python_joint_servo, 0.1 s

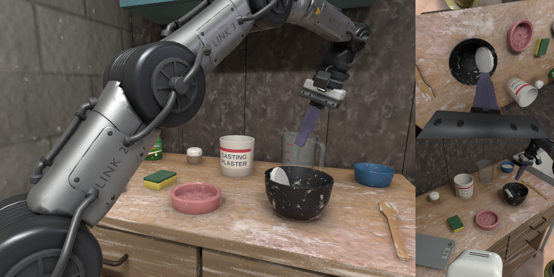R joints 30 40 5 53 20 86 -14, 515 -205 1033, 12 32 -94, 29 89 34, 0. Camera -139 -206 1161, 92 33 -20, 34 -94 0
arm.servo_j([0.526, 0.704, 0.091, 0.918, 0.347, 1.498, -0.243])
arm.gripper.move(0.000)

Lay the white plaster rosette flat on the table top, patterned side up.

arm.servo_j([0.509, 0.697, 0.094, 0.927, 0.320, 1.484, -0.226])
